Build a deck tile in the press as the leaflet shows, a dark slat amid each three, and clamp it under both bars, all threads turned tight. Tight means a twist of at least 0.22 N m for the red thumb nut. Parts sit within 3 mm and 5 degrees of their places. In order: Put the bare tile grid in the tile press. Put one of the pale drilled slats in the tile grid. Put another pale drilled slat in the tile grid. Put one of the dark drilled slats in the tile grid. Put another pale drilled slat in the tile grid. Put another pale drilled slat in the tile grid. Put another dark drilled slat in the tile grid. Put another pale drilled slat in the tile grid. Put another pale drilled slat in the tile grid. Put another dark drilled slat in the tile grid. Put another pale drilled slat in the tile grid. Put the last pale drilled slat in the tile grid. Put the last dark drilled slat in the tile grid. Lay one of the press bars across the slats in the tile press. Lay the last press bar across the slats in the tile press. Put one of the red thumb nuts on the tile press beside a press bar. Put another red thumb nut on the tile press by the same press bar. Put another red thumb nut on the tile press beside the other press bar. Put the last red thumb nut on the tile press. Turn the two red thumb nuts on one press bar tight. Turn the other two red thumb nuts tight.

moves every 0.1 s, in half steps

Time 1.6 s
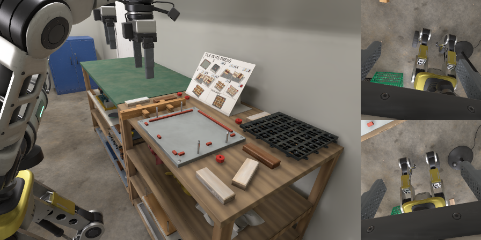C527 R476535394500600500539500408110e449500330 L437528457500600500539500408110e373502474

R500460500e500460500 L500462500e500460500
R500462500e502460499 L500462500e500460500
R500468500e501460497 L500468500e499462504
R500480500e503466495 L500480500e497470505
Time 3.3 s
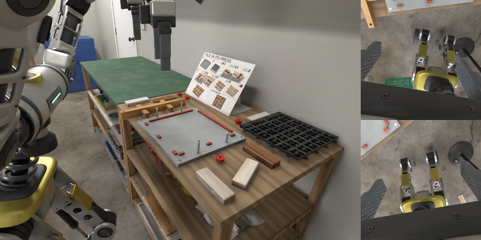C527 R491526377500600500518500402110e452489319 L467520447500600500518500402110e408491478

B535497425
B535498425
B533498428
B531498433
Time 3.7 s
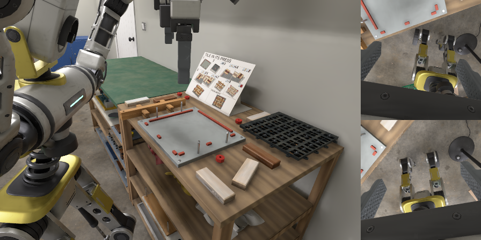C527 R504526355500600500495500400110e452489308 L495520429500600500496500400110e445491472

B528498441
B523499450
B518499461
B512500473
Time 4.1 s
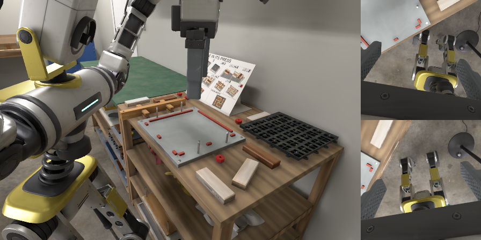C527 R509527339500600500480500402110e450489300 L512520412500600500480500402110e469491464

B506500486
R499500504 L497500505 B502500493
B500500487
B500500474
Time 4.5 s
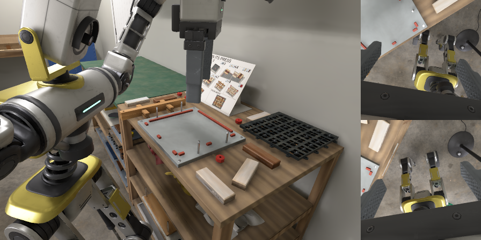C527 R508526335500600500476500403110e449489299 L515520409500600500476500403110e474491462

R501500496 L501500496 B500500460
B500500449
B500500440
R497498499 L499500498 B501500433
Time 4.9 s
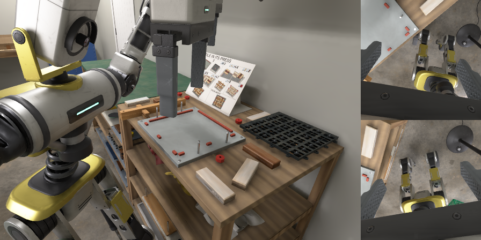C527 R501526322500600500462500408110e436489295 L518520394500600500462500407110e485491453

B501500427
B501500425
B500500425
B500500428
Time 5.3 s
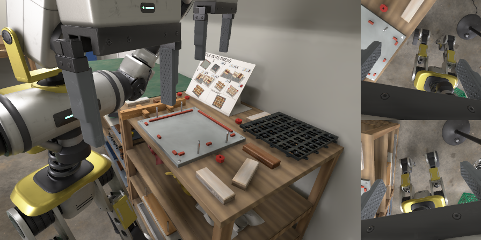C527 R486526304500600500442500418110e417489293 L519520371500600500442500418110e500491435

B500500434
B500500441
B500500451
R501500502 L501500502 B501500462
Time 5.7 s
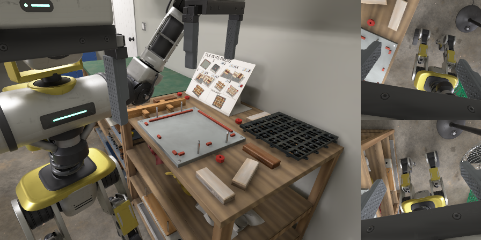C527 R471526293500600500428500430110e401489294 L515520353500600500428500430110e509491419

B501500474
L503500501 B500500487
R503500501
hold
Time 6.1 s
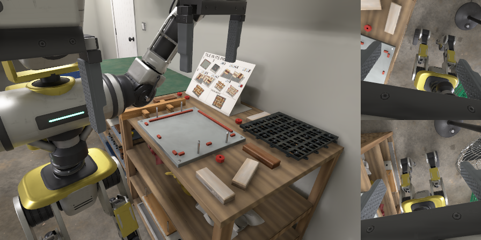C527 R467526291500600500425500434110e397489295 L514520348500600500425500434110e511491415

L501500502
hold
hold
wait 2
L503500501
